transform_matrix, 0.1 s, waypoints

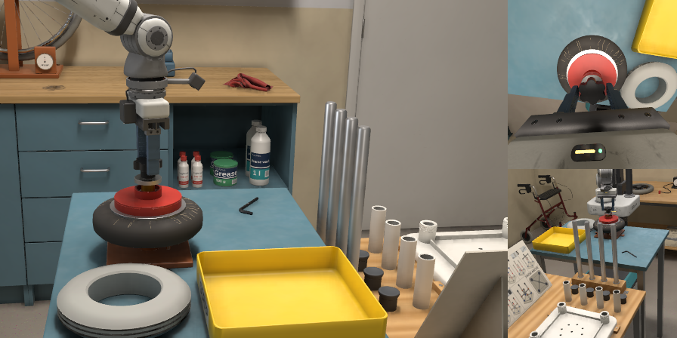R 547 235 172, 0 0 -100, 23 -97 1, 52. Base. Camera 511 -932 534, 18 94 -30, 98 -18 4
matrix: 0.973 0.231 0.003 0.547 0.231 -0.973 -0.004 0.235 0.002 0.005 -1.000 0.172; gripper: 0.052
base: 0.000 0.000 0.000

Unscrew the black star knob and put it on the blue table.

matrix: 0.975 0.223 0.003 0.547 0.223 -0.975 0.002 0.235 0.004 -0.002 -1.000 0.172; gripper: 0.058
